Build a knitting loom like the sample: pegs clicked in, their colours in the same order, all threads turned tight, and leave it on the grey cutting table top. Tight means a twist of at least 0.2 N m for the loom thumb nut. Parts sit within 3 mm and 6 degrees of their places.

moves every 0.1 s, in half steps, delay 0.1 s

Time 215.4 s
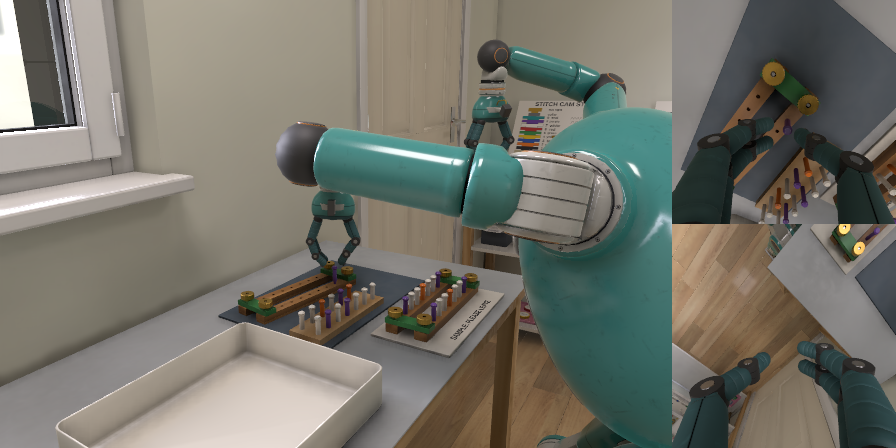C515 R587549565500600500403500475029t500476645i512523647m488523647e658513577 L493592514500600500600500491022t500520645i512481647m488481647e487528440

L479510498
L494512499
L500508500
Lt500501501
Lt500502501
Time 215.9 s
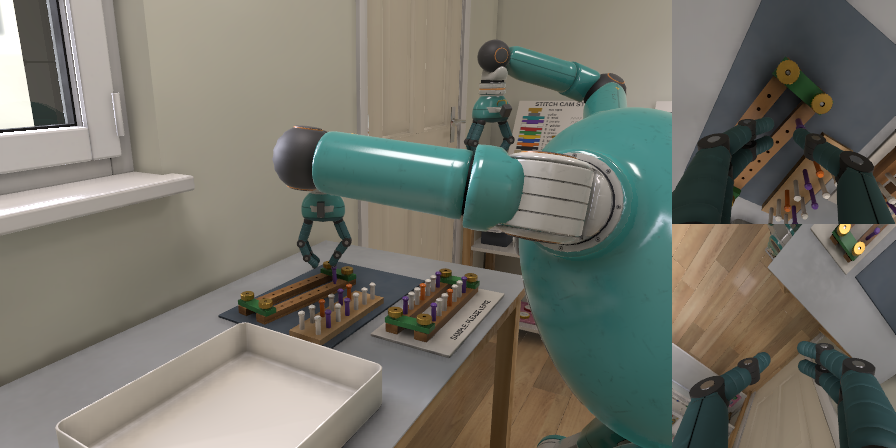C515 R588549565500600500403500475029t500476645i512523647m488523647e658513577 L490593514500600500600500491020t500518645i512481647m488481647e487529440

hold
Lt500503502
L500506498
L501506496t500504502
L501508496
L502512498
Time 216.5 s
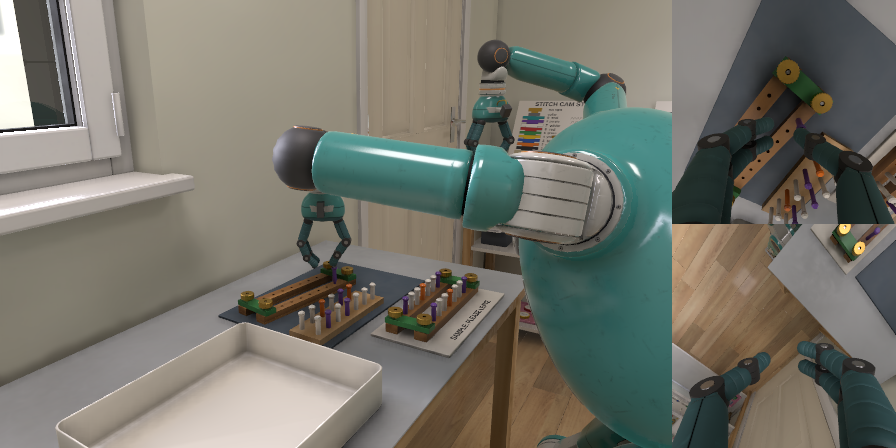C515 R587549565500600500403500475029t500476645i512523647m488523647e658513577 L490593513501600500600499491022t500520646i512481647m488481647e487529439

L500516498
L500518498
L500518498
L502520498
hold
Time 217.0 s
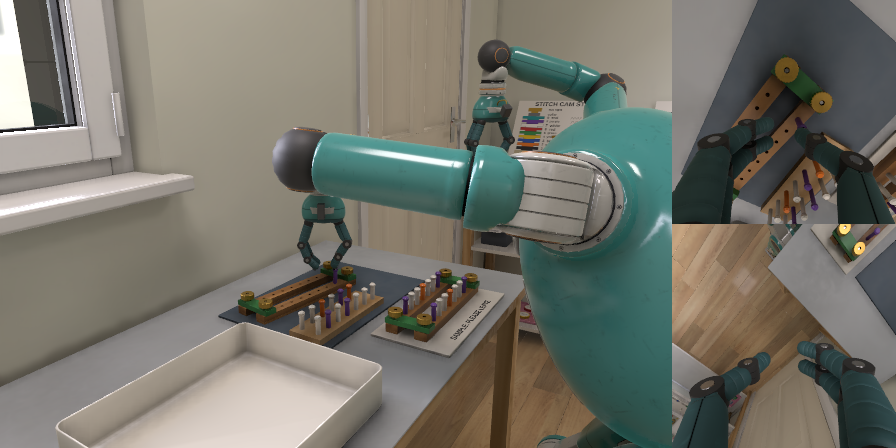C515 R587549565500600500403500475029t500476645i512523647m488523647e658513577 L490594513501600500600499491022t500520646i512481647m488481647e486530439

Lt500503501
hold
hold
L505494495t500498499i500502499m500502499
L518480486498504502500t500494499i500505499m500505499
L545478471500514502500t500491497i500507498m500507498
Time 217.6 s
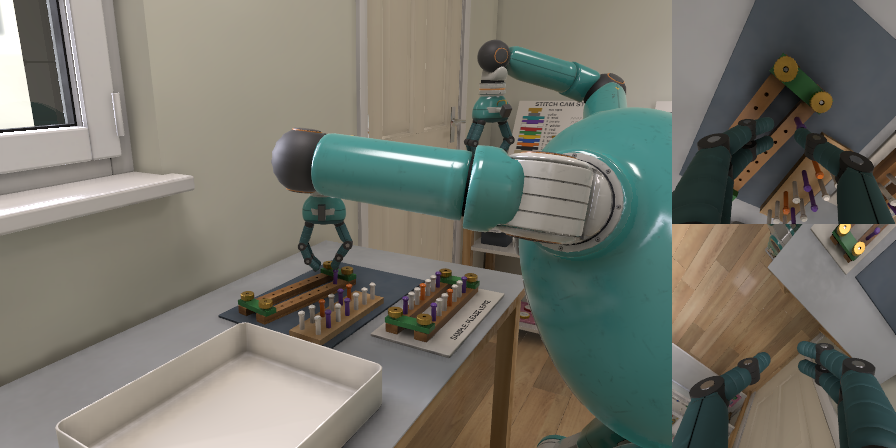C515 R587549565500600500403500475029t500476645i512523647m488523647e658514577 L491593512501600500600499491021t500520645i512482646m488482646e486528438

L570490451500522500500t500492497i500506498m500506498
L582498443500524500500t500504501i500498501m500498501e491484463
L583500445500524500500
L568504454500520498500
L550510465498514498500t500502501
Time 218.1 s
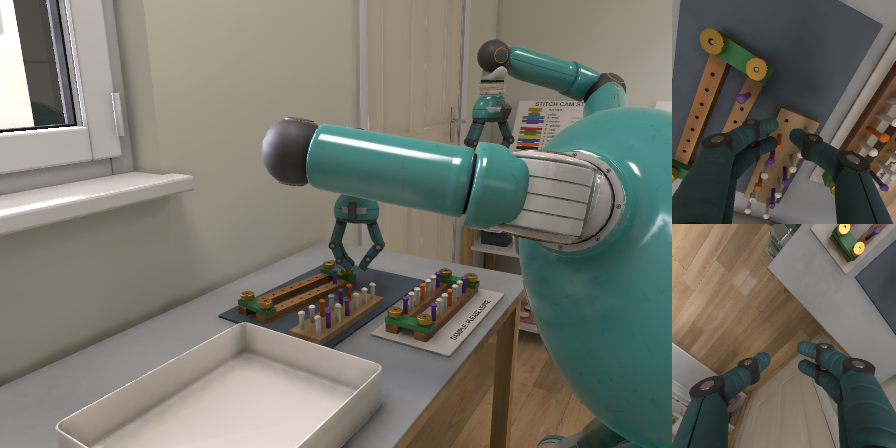C515 R587549565500600500403500475029t500476645i512523647m488523647e658513576 L511591499499600501596501471016t500517645i512484646m488484646e484525429

L527514482498508498500i500499500m500499500
L509514494
hold
L500504500
hold
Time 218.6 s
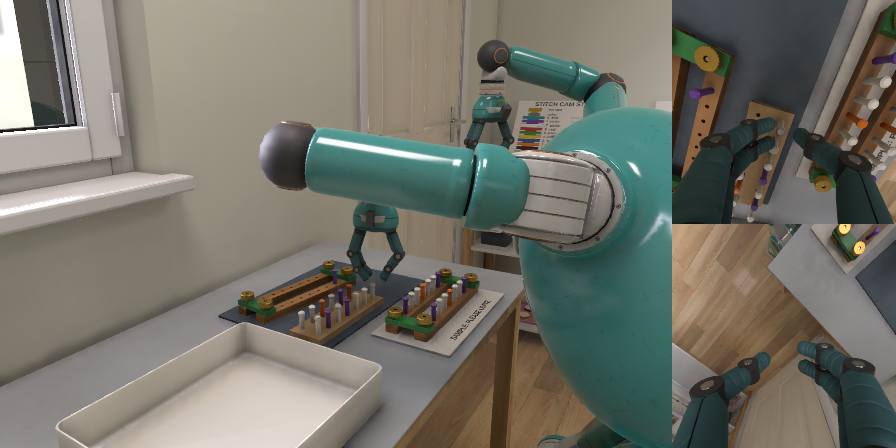C515 R587549565500600500403500475029t500476645i512523647m488523647e658513576 L516594495500600500594500466019t500518645i512483647m488483647e484526429

hold
hold
L498518500
L498534502
L500532502
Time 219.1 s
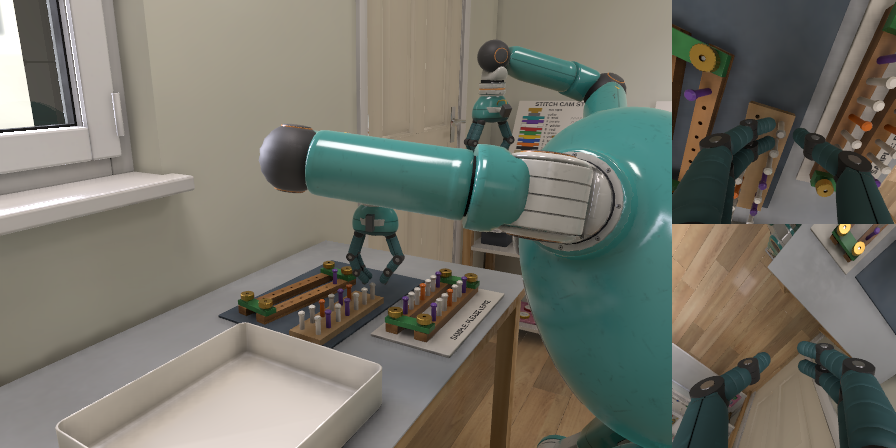C515 R587549565500600500403500475029t500476645i512523647m488523647e658513576 L516598496500600499594500466019t500518645i512483647m488483647e483529430

L500520500
L500510500
L500506500
hold
hold
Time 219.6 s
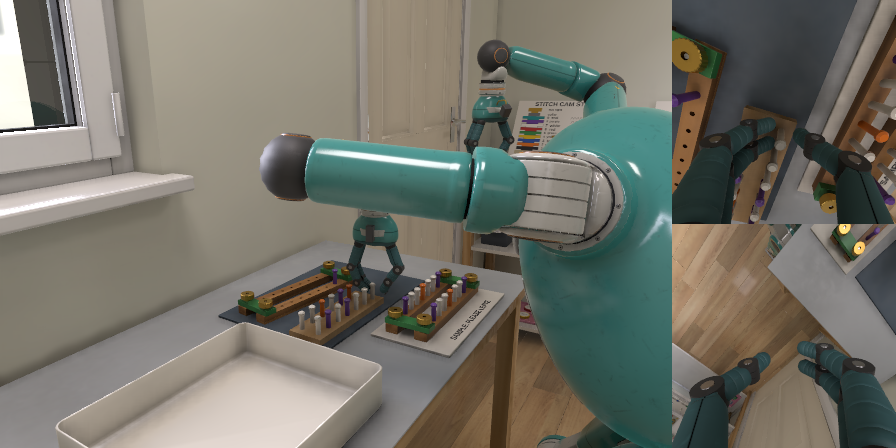C515 R587549565500600500403500475029t500476645i512523647m488523647e658513577 L516601496500600500594500466019t500518645i512483647m488483647e483530430

hold
Lt500494500m500505500
hold
Lt500494499m500505499
Lt500493499m500506499
Lt500493498m500506498
Lt500494499m500506499
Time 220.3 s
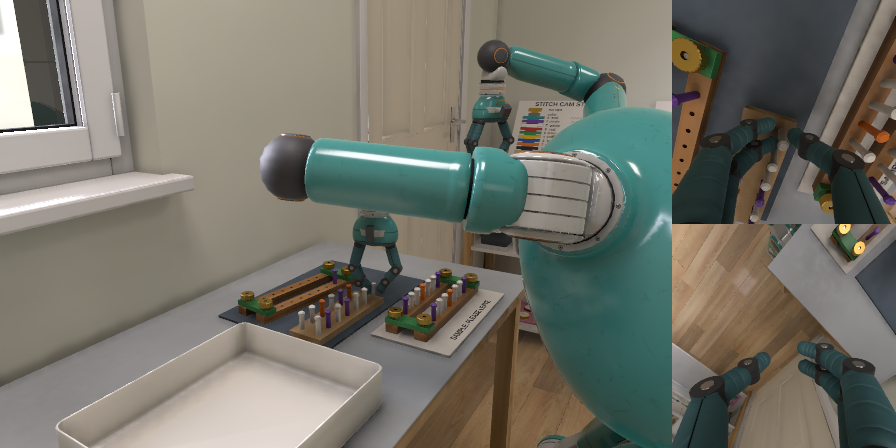C515 R587549565500600500403500475029t500476645i512523647m488523647e658513577 L516601496500600500594500466007t500510645i512483647m488489646e483530430

Lt500493498m500506498
Lt500493498m500507498
Lt500493498m500508497
Lt500493498
Lm500508497
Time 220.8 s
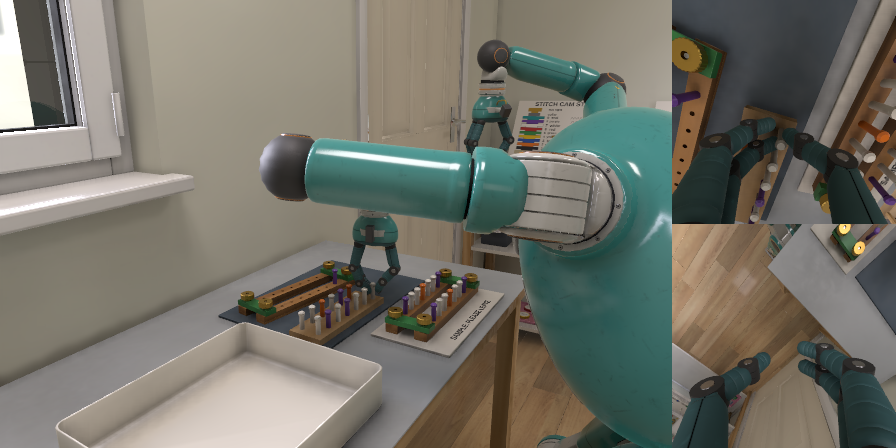C515 R587549565500600500403500475029t500476645i512523647m488523647e658513577 L516601496500600500594500466004t500507645i512483647m488489647e483530430

Lt500493497
L500498500
L500486500
L498472502
L498448502
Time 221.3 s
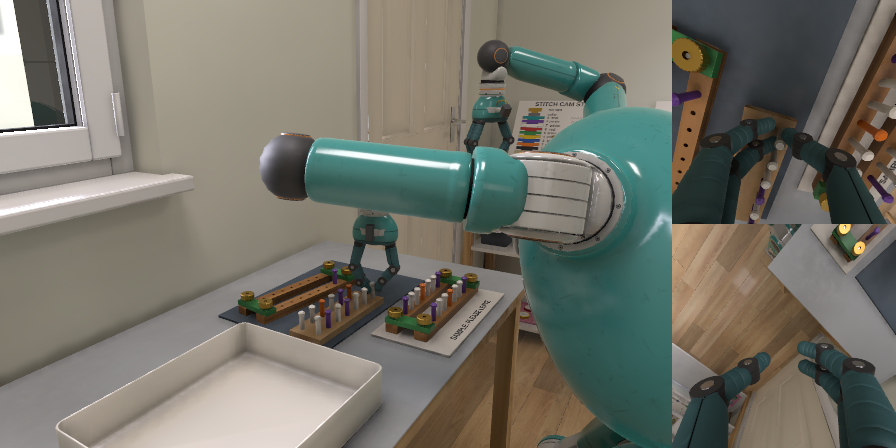C515 R587549565500600500403500475029t500476645i512523647m488523647e658513577 L516599496500600500594500466003t500506645i512483647m488488647e483529430

L495432505e506458499
L467444521497500507500
L437466539495500513500
L417484552493500516500
L413498552493500518500
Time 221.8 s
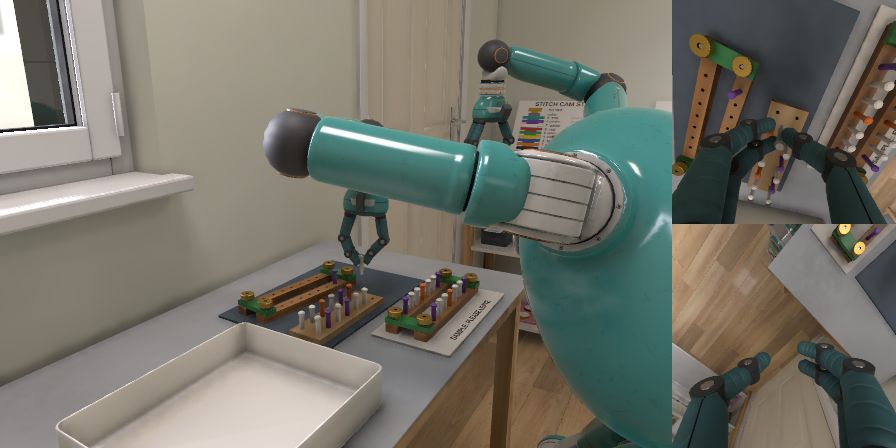C515 R587549565500600500403500475029t500476645i512523647m488523647e658513577 L506586502494600497594505466003t500506645i512483647m488488647e486522434

L435520540495500515500
L458538525496500511500
L480536512
L495524503
L500512500
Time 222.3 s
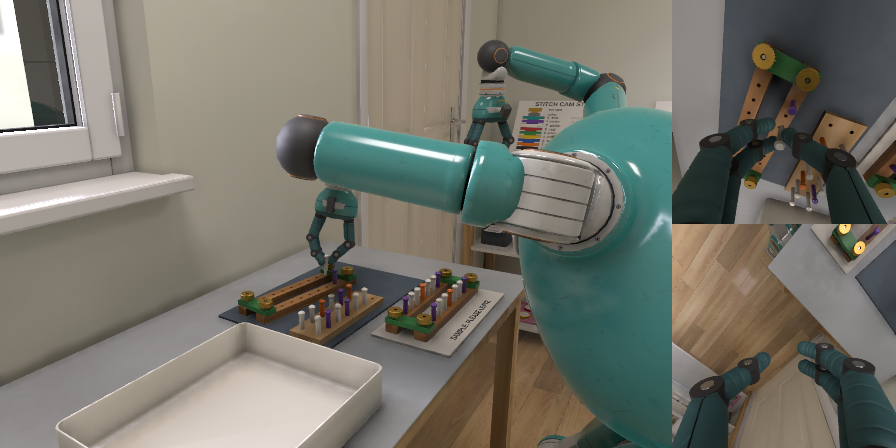C515 R587549565500600500403500475029t500476645i512523647m488523647e658513577 L493592510485599493593512466003t500506645i512483647m488488647e488526441

L500506500
hold
hold
hold
L500508500500500492500
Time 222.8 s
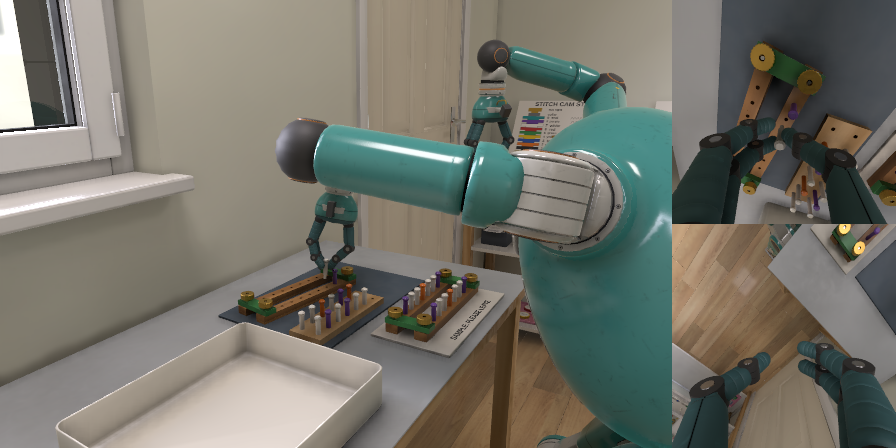C515 R587549565500600500403500475029t500476645i512523647m488523647e658513577 L493593510485599493593512466003t500506645i512483647m488488647e488526441

L500516500501500484500
L500516500502500487500
L500512500
L500508500
L500504502
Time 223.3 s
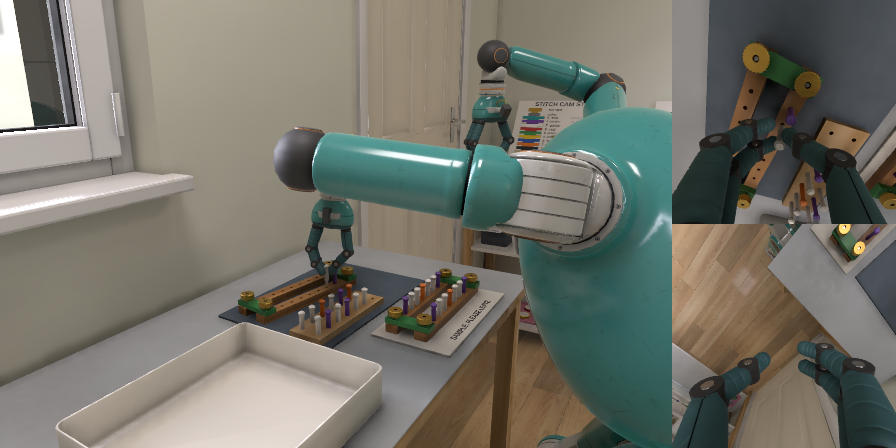C515 R587549565500600500403500475029t500476645i512523647m488523647e658513576 L493596510492600494594505466003t500506645i512483647m488488647e487529440

L500502502
hold
hold
L500504498
L500506498
L500506500
